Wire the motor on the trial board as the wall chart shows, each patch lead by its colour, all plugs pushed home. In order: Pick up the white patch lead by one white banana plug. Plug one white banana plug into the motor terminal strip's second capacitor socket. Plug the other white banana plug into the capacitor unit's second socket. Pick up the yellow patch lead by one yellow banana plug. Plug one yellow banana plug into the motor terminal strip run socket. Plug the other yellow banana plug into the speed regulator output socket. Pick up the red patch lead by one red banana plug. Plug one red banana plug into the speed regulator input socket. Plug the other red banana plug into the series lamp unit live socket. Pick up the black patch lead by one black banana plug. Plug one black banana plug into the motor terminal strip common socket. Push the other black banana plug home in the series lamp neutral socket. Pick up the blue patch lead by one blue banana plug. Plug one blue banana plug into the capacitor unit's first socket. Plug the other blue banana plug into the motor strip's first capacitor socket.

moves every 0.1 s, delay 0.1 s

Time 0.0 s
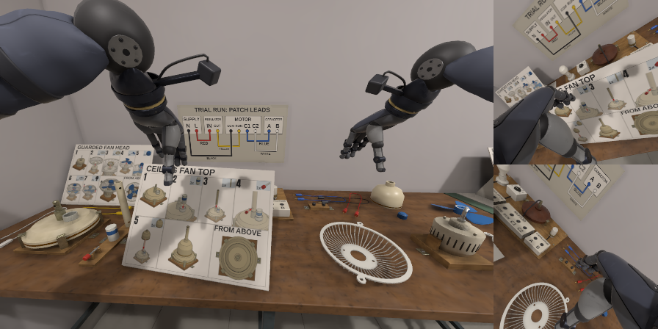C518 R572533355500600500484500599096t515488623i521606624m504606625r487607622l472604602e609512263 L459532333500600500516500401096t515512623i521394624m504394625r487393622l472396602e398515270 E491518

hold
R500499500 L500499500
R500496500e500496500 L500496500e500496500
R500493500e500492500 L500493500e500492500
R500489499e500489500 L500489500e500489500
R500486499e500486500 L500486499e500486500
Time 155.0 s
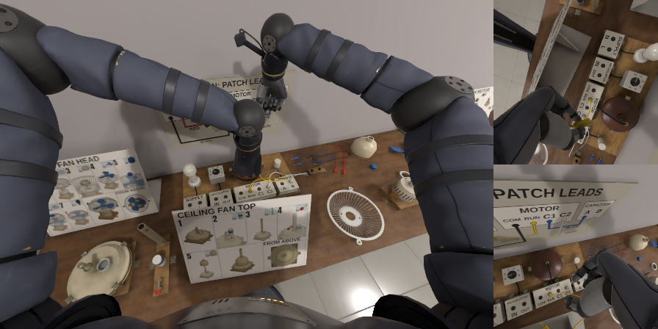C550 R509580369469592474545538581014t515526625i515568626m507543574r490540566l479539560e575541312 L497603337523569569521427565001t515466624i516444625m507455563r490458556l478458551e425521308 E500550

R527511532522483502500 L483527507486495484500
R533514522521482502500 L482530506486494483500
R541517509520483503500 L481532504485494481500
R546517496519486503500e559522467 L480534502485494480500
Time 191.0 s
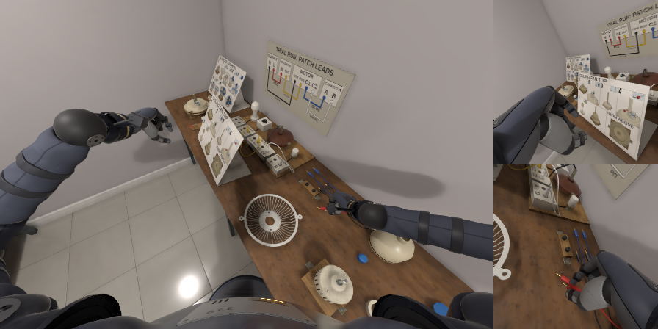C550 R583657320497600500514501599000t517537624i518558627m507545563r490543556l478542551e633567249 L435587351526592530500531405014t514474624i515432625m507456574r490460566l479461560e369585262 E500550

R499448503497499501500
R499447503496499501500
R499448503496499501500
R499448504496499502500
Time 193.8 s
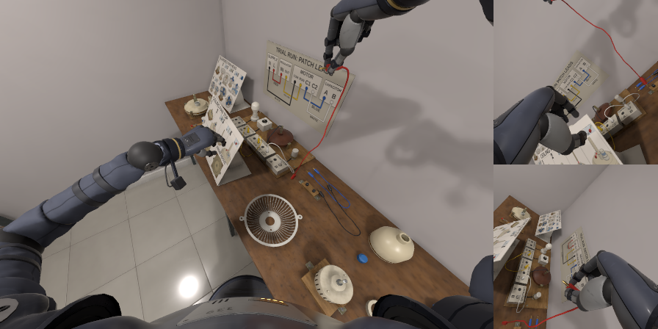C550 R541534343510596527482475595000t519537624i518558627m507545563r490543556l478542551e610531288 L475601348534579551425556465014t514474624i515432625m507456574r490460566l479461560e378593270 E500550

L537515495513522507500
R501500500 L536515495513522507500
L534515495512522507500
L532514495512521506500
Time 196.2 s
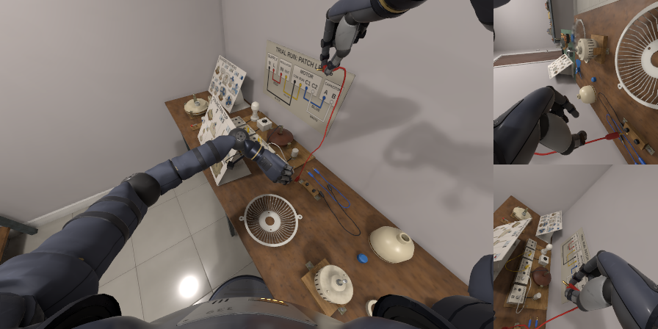C550 R540535343511596527481475595000t519537624i518559627m507545563r490543556l478542551e610531289 L534624338574561527466500594014t514474624i515432625m507456574r490460566l479461560e428596304 E500550

hold
hold
hold
hold
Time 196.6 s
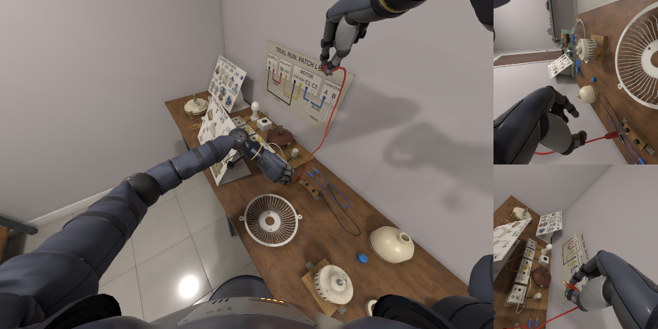C550 R540535343511596527481475595000t519537624i518559627m507545563r490543556l478542551e610531289 L534624338574561527466500594014t514474624i515432625m507456574r490460566l479461560e428596304 E500550

hold
hold
hold
hold
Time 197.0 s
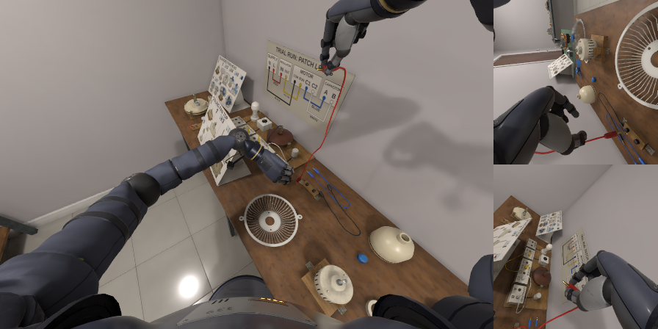C550 R540535343511596527481475595000t519537624i518559627m507545563r490543556l478542551e610531289 L534624338574561527466500594014t514474624i515432625m507456574r490460566l479461560e428596304 E500550

hold
hold
hold
hold
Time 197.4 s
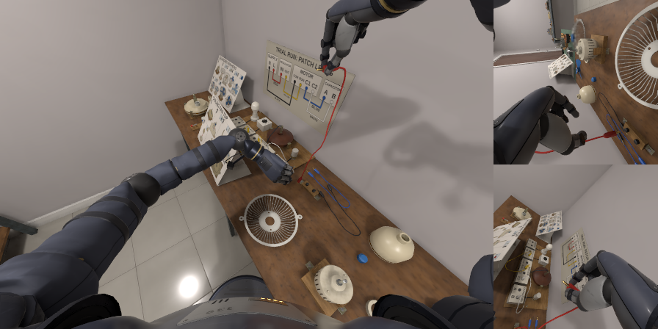C550 R540535343511596527481475595000t519537624i518559627m507545563r490543556l478542551e610531289 L534624338574561527466500594014t514474624i515432625m507456574r490460566l479461560e428596304 E500550

hold
hold
hold
hold
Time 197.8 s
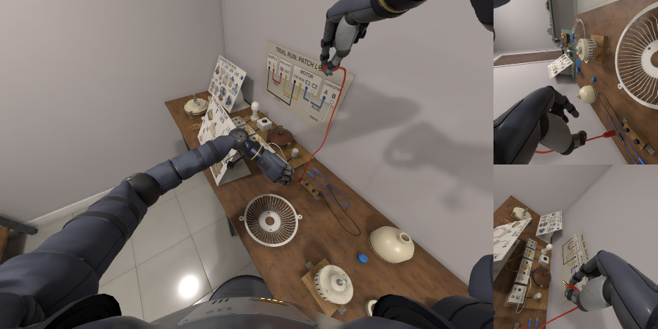C550 R540535343511596527481475595000t519537624i518559627m507545563r490543556l478542551e610531289 L534624338574561527466500594014t514474624i515432625m507456574r490460566l479461560e428596304 E500550

hold
hold
hold
hold
hold
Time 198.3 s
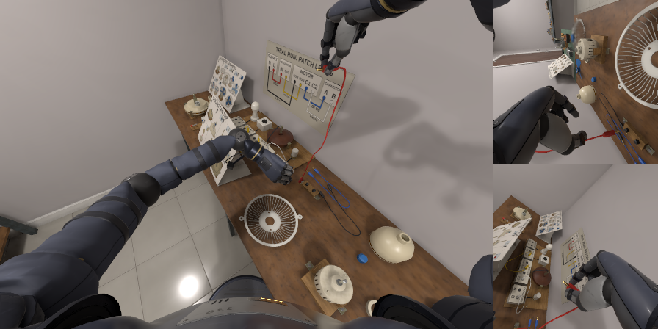C550 R540535343511596527481475595000t519537624i518559627m507545563r490543556l478542551e610531289 L534624338574561527466500594014t514474624i515432625m507456574r490460566l479461560e428596304 E500550

hold
hold
Rt500518493
hold
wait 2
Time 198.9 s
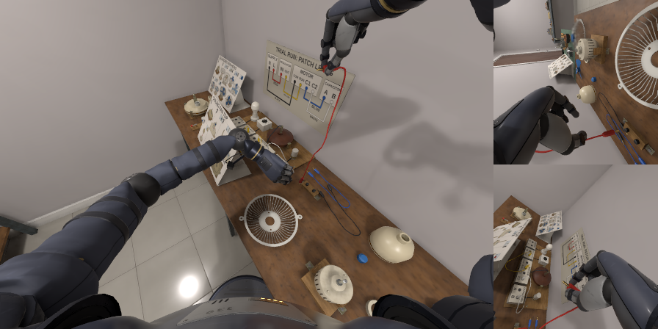C550 R540535343511596527481475595000t518537624i518559627m507545563r490543556l478542551e610531289 L534624338574561527466500594014t514474624i515432625m507456574r490460566l479461560e428596304 E500550

hold
hold
hold
hold
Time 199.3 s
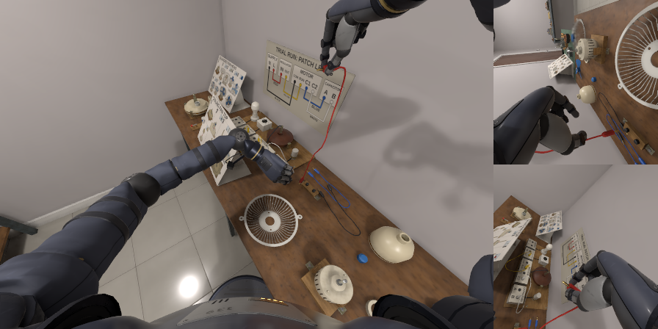C550 R540535343511596527481475595000t518537624i518559627m507545563r490543556l478542551e610531289 L534624338574561527466500594014t514474624i515432625m507456574r490460566l479461560e428596304 E500550

hold
hold
hold
hold
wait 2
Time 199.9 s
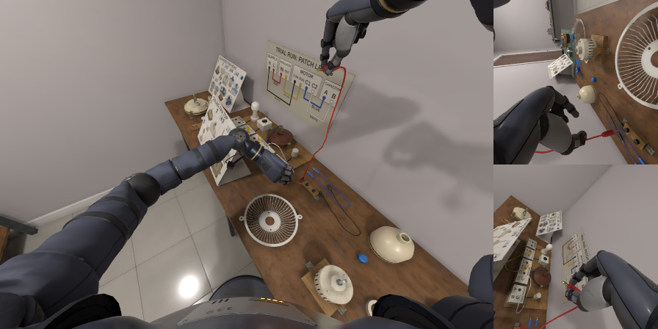C550 R540535343511596527481475595000t518537624i518559627m507545563r490543556l478542551e610531289 L534624338574561527466500594014t514474624i515432625m507456574r490460566l479461560e428596304 E500550

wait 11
L501503496500495502500
Rt502518493 L503506492501490503500
L510508490502485503500
L517510490503481504500
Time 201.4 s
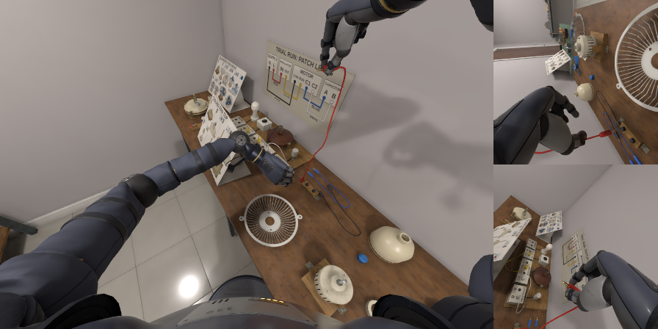C550 R540535343511596527481475595000t518537624i518559627m507545563r490543556l478542551e610531288 L534626336571563532459499591014t514474624i515432625m507456574r490460566l479461560e426596303 E500550

L523513491504478503500
L525514494504477501500
L524515496503478500500
L521516497503479499500
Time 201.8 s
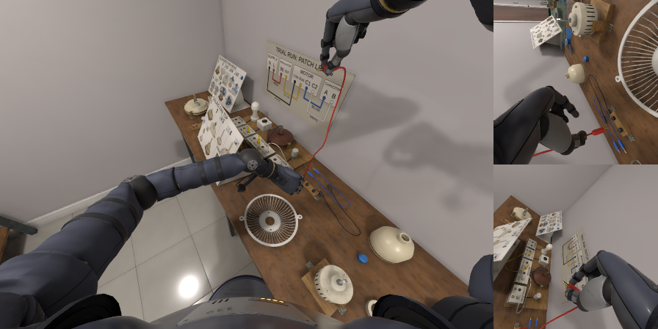C550 R540535343511596527481475595000t518537624i518559627m507545563r490543556l478542551e610531289 L542632334554564556433492574014t514474624i515432625m507456574r490460566l479461560e427597303 E500550

L518517499502479497500
L516518501502479497500
L513517503501479497500
L510516505501481497500
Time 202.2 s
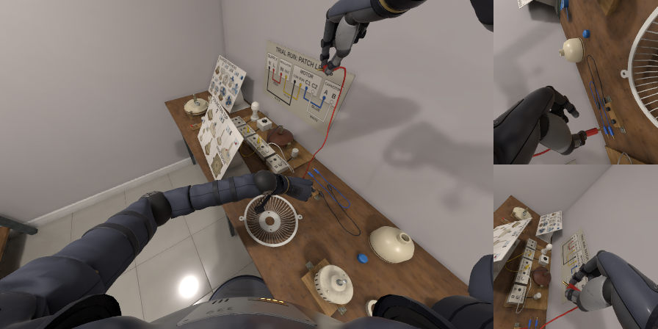C550 R540535343511596527481475595000t518537624i518559627m507545563r490543556l478542551e610531289 L550639334535561571413493549014t514474624i515432625m507456574r490460566l479461560e436609295 E500550

L507513507500485497500
L505509507500489498500
R499500500 L502505505
L500502502501498500500
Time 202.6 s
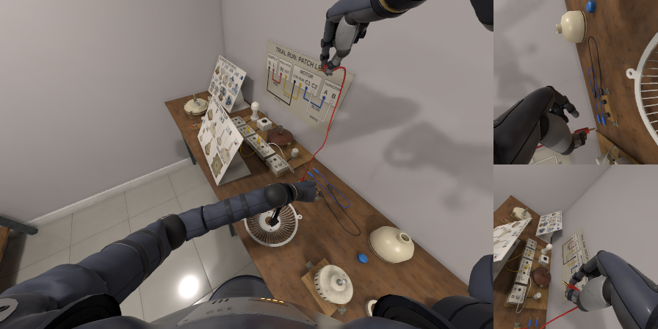C550 R540535343511596527481475595000t518537624i518559627m507545563r490543556l478542551e610531289 L553644337521560577404497529014t514474624i515432625m507456574r490460566l479461560e445619285 E500550

hold
L499500500500499500500
hold
hold
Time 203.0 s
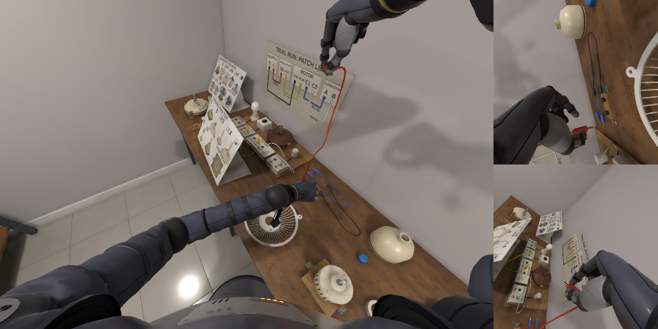C550 R540535343511596527481475595000t518537624i518559627m507545563r490543556l478542551e610531289 L553645337519559578404497526014t514474624i515432625m507456574r490460566l479461560e446620284 E500550

hold
L503499506500500501500
L505499512500500502500
L506499514e507488514
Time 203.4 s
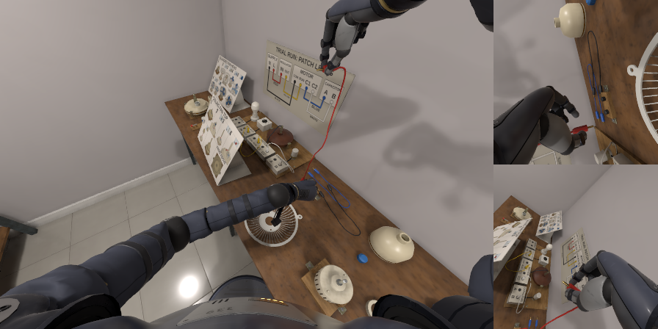C550 R540535343511596527481475595000t518537624i518559627m507545563r490543556l478542551e610531289 L554644339519559578404496526014t514474624i515432625m507456574r490460566l479461560e447620284 E500550

L506499514500500501500e504484518
L504499513e503485517
Re501497497 L503499511e503488512
L501499506
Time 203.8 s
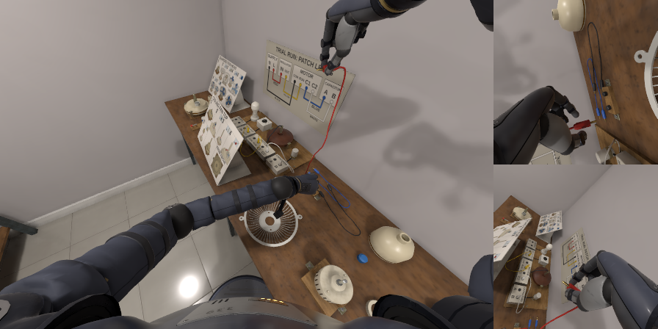C550 R540535343511596527481475595000t518537624i518559627m507545563r490543556l478542551e610531289 L556644345518560578404494526014t514474624i515432625m507456574r490460566l479461560e449613291 E500550

hold
hold
L500500500t500498501i500504500
Lt500497501i500505500
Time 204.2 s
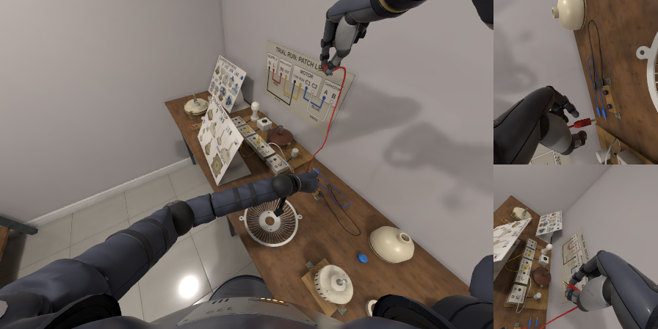C550 R540535343511596527481475595000t518537624i518559627m507545563r490543556l478542551e610530288 L556644346518560578404494526014t514474624i515432625m507456574r490460566l479461560e450612293 E500550

Lt500496500i500505500
Lt501495500i501506500
Lt501495500i501505500
Lt500496500i500506500
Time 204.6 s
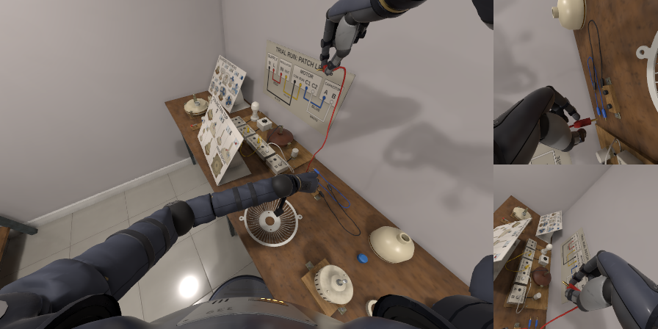C550 R540535343511596527481475595000t518537624i518559627m507545563r490543556l478542551e610530288 L556644346518560578404494526006t515469624i516439626m507456574r490460566l479461560e450612292 E500550

Lt500495500i501505500
Lt500497499i500504499
Lt501490497i502509496m500500498r500500498l500500498
Lt502484494i503515493m500500497r500500497l501500497
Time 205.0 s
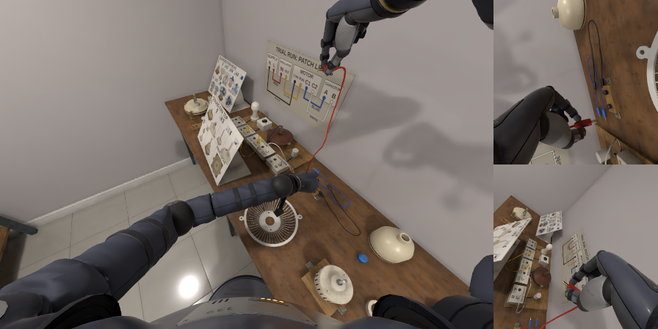C550 R540535343511596527481475595000t518537624i518559627m507545563r490543556l478542551e610530288 L556644346518560578404494526003t515467625i516442626m507456574r490460566l479461560e450612292 E500550

Lt502483494i503516493m500500497
Li502516494m500500497r500500497l501499497
Lm500500497r500500497
Lm500500497l500500498
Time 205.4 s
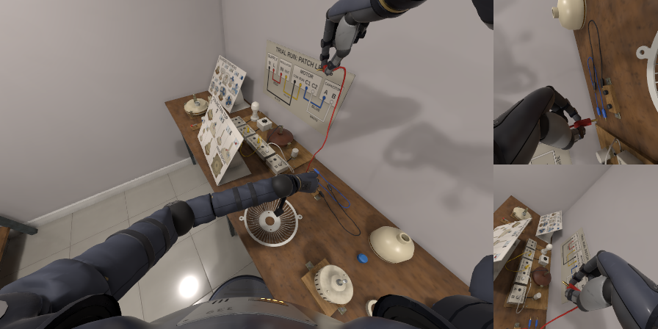C550 R540535343511596527481475595000t518537624i518559627m507545563r490543556l478542551e610530288 L556644346518560578404494526001t515466624i516443625m507456570r490460562l479461556e450612292 E500550

Li503517494m500500497r500500497l500500498
hold
Lm500500497r500499497l500499498
hold
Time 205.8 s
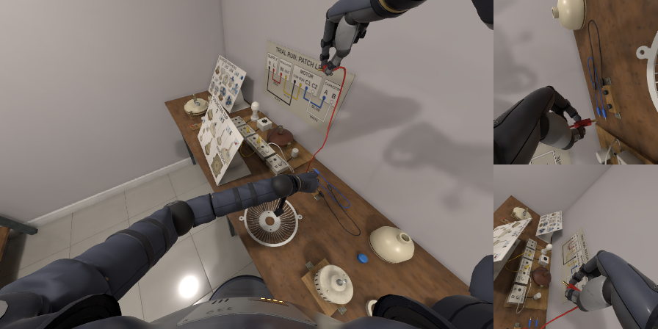C550 R540535343511596527481475595000t518537624i518559627m507545563r490543556l478542551e610530288 L556644346518560578404494526001t515466624i516443626m507456567r491460559l479460554e450612292 E500550

Lm500500497l500499498
R500500499 L499492499500501501500r499499498e497493507
R501501499499501501500t503519493 L498482499500502501500e493484516
R505505497497501502500 L493472498500503500500m500499499r499499499l500499499e486480519
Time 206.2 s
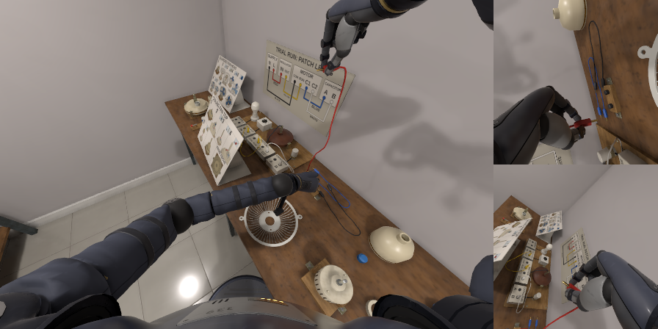C550 R540535343511596527481475595000t518537624i518559627m507545563r490543556l478542551e610530288 L556642346518560578404494527001t515465624i516443626m507456564r490458557l479459551e449611294 E500550

R509509495496500502500 L487466496500505500500e480479518
R515515491495500503500 L479462494500508501500e471476518
R520520486493500505500 L471461491501511502500e463472518
R522523484490501506500 L464465489501513503500t501483494i503518493r500499500e456469516
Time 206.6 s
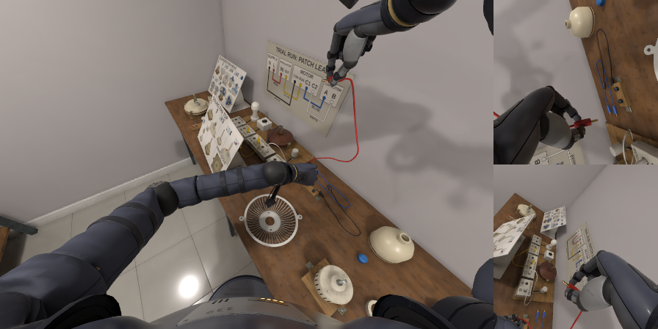C550 R545540340507598520483481597000t519537625i518559627m507545563r490543556l478542551e614533285 L549627344525559576407493536002t515465624i516443626m507455563r490458556l478458551e440602302 E500550

R523525482488502507500 L460469488500515503500e453472509
R521527482486503508500 L456473488499515502500
R518527482485505508500 L454476487498515501500
R514527482483507508500 L452480488497516501500
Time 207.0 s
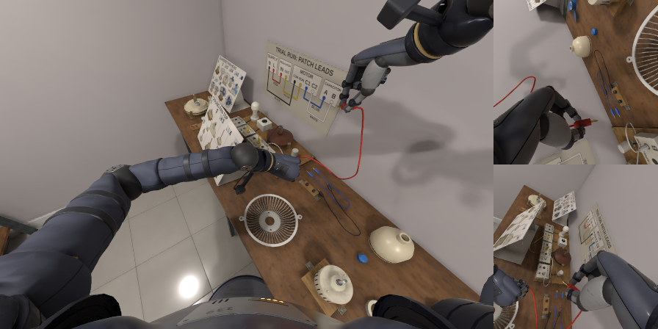C550 R554552331495600502488498599000t519537624i518558627m507545563r490543556l478542551e623541275 L532614338539560570417490555002t515465624i516443626m507455563r490457556l478458551e420589306 E500550

R510527484482509507500 L451482489497516501500
R504528487480511506500 L451484490497515501500
R499529489479512505500 L451486491496515500500
R494529492479514504500 L452488493496514499500
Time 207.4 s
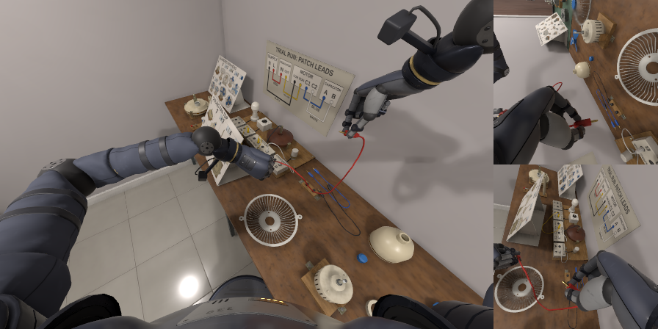C550 R557564323483595475501525597000t519537624i518558627m507545563r490543556l478542551e626546271 L511606333553563557432491573001t515465624i516443626m507455563r490457556l478458551e399578301 E500550

R489529495479516503500 L453490494496513499500
R484529498480516501500 L455493495496512498500
R480530501481517499500 L457495497496510498500
R476531504482518498500e481503527 L458496499496509497500
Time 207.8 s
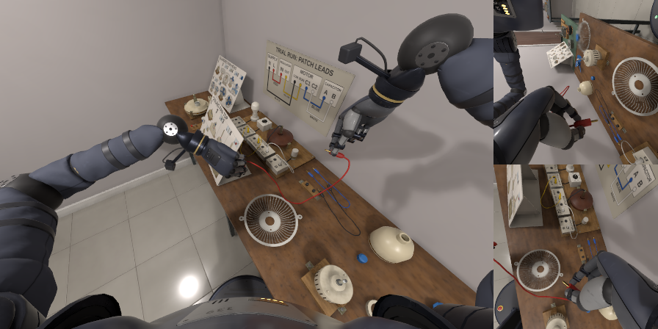C550 R551577321471583453522554582000t519537624i518558627m507545563r490543556l478542551e623549277 L491602329564565542447497585001t515465624i516443626m507455563r490457556l478458551e385578291 E500550

R474531506482518497500 L459497500496509497500e484498483
R472531508483518496500 L460498500496509497500
R470532509485519494500 L462499501496508497500
R472530510487517494500 L467501502497506497500
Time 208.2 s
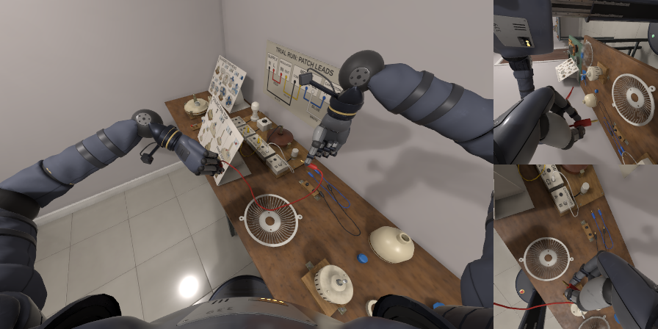C550 R539590323460571442544571555000t519537624i518558627m507545563r490543556l478542551e614550289 L474601328571564530458504591001t515465624i516443626m507455563r490457556l478458551e378577283 E500550

R475525510489515494500 L472501502498505497500
R481519508491512495500 L479501502498504498500
R487514505494509497500 L486501502498504499500
R494507503497505499500 L494501500
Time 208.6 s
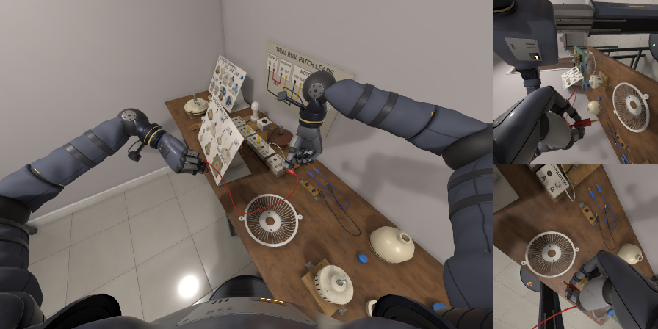C550 R529600327453565440560573532000t519537624i518558627m507545563r490543556l478542551e603555299 L463601329576561522465509593001t515465624i516443626m507455563r490457556l478458551e376578279 E500550

Rt501518493 L499500500500501500500
hold
hold
hold
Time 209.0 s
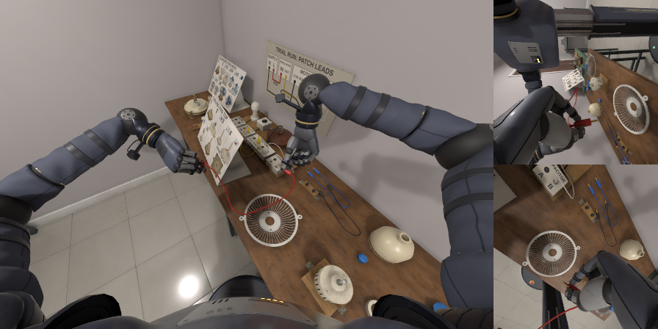C550 R528601328451564440561574529000t518537624i518558627m507545563r490543556l478542551e601556301 L462601329576561521467509594001t515465624i516443626m507455563r490457556l478458551e376578280 E500550

B498500502
B490500510
B478500522
L499499495 B465499536
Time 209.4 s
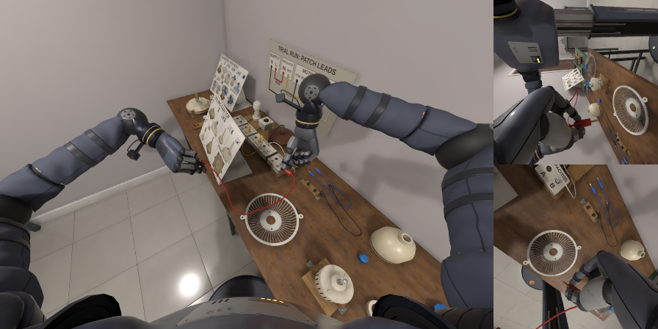C551 R528601327451564440561574529000t518537624i518558627m507545563r490543556l478542551e601555299 L462601328576562520467509594001t515465624i516443626m507455563r490457556l478458551e376578280 E500550

R497497493 B454498547
L497498493 B446497555
L498498496 B441497559
B438497561
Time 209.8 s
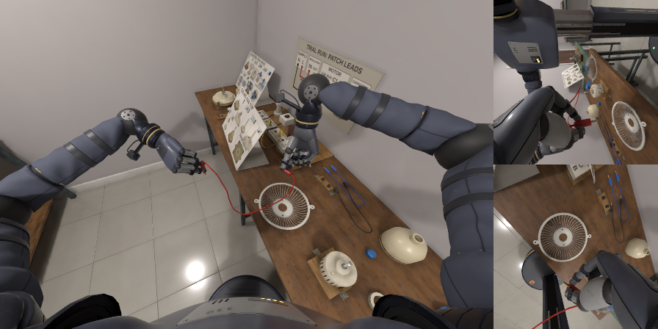C550 R528601328452564440561574530000t518537624i518558627m507545563r490543556l478542551e603556302 L462601329576561521467509594001t515465624i516443626m507455563r490457556l478458551e378578286 E500550

L502500500500499500500 B438497561
R502500500 B442497558
L501499500 B448497552
B457498542
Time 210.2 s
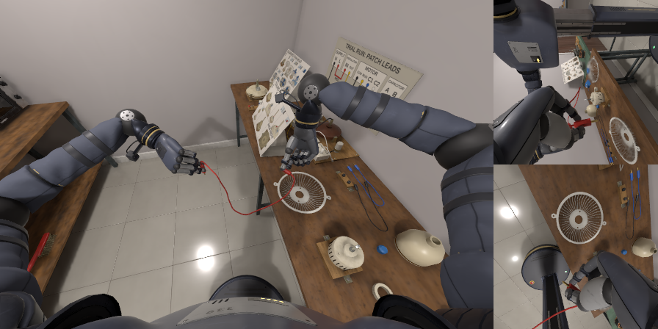C550 R528601328452564440561574530000t518537624i518558627m507545563r490543556l478542551e603556302 L462601329576561522466509594001t515465624i516443626m507455563r490457556l478458551e377578285 E500550

B468499530
R503502504 B481499517
L503501504499501500500 B493499509
R502502504 L503502504 B500499514
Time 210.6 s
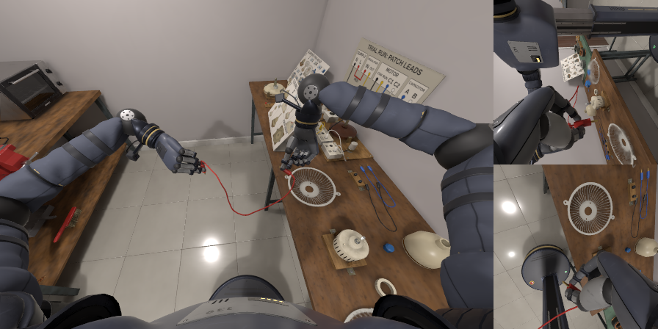C550 R528601328452564441561573530000t518537624i518558627m507545563r490543556l478542551e601556302 L462601329576561522466509594001t515465624i516443626m507455563r490457556l478458551e376578281 E500550

L501502504 B501499531
L497500501 B501499548
R496498497 L495499497 B500499553
B500499547
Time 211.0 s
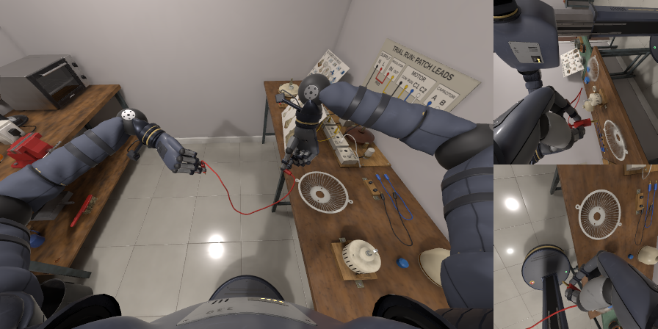C550 R528601327451564440561574529000t518537624i518558627m507545563r490543556l478542551e602556298 L462601329576561521467510594001t515465624i516443626m507455563r490457556l478458551e377578282 E500550

B500499532
B501499513
R505501501500501500500 L505500502 B503499501
B506499498
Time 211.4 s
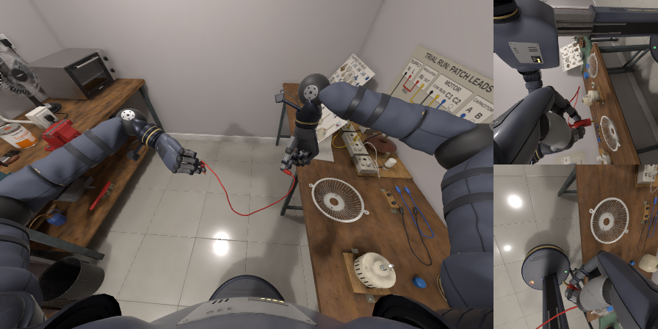C550 R528601328452564440561573530000t518537624i518558627m507545563r490543556l478542551e601556301 L462601329577561521467509594001t515465624i516443626m507455563r490457556l478458551e376578279 E500550

B511499500
L498500500 B515499501
B519500503
R500501502 B524500504
